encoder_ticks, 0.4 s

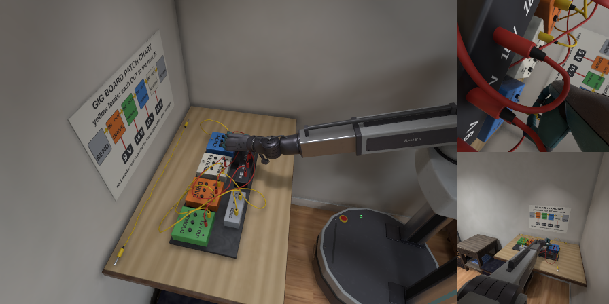R joints -12 72 156 -88 -25 15, 839 46 124, 57 -76 -32, 79 61 -5, 0, tips 18 36 104, 19 59 104, 7 32 70, -8 29 64, -17 31 56. Torso joints 695. Base. Camera 548 820 902, 25 -64 -72, -94 -35 -1
1912,2868,156,1043,1761,2223,0,18,36,104,19,59,104,7,32,70,-8,29,64,-17,31,56,695,0,0,2048

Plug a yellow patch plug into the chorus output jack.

1909,2861,157,1010,1753,2240,0,18,41,101,20,53,101,7,32,70,-8,29,63,-16,31,57,695,0,0,2048
